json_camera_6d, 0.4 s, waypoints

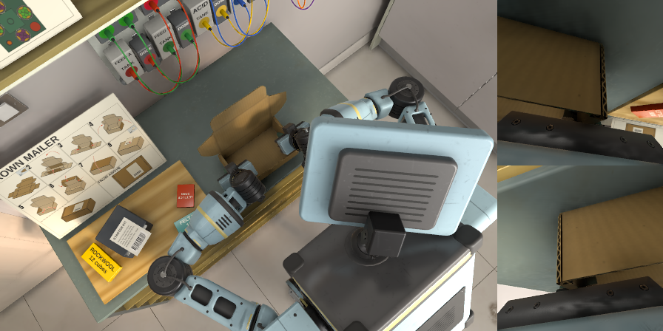R 113 -105 1221, -31 -20 93, -81 57 -14, 9. L -63 15 1192, -31 -21 93, -81 58 -14, 9. Base. Camera 1165, -4 -29 -95
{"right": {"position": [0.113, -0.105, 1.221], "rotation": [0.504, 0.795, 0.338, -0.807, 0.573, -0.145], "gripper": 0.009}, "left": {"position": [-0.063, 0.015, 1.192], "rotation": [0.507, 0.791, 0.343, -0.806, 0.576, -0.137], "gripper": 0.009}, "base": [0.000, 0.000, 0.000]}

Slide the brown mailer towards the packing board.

{"right": {"position": [0.113, -0.105, 1.223], "rotation": [0.498, 0.796, 0.345, -0.808, 0.570, -0.149], "gripper": 0.000}, "left": {"position": [-0.064, 0.014, 1.193], "rotation": [0.500, 0.792, 0.350, -0.811, 0.570, -0.133], "gripper": 0.007}, "base": [0.000, 0.017, 0.000]}
